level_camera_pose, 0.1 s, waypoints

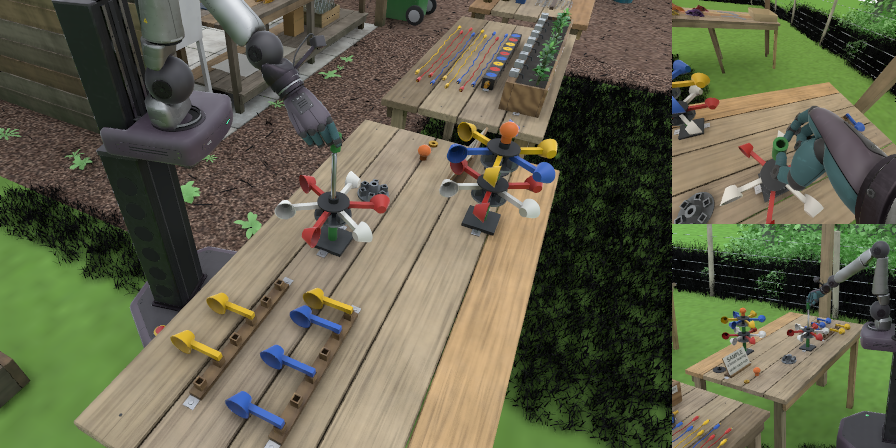R 9 524 865, 44 88 18, 39 0 -92, 9, tips 18 28 107, 18 61 108, 6 44 65, -10 43 57, -22 41 53. Base. Camera 827, 1 66 75, 100 -2 0
R502631466544588518539500408009t500500500i500500500m500500500r500500500l500500500 B500500500

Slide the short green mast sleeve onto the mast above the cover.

R502633466545588517539498408000t500502499i501493497r500499500l501500500
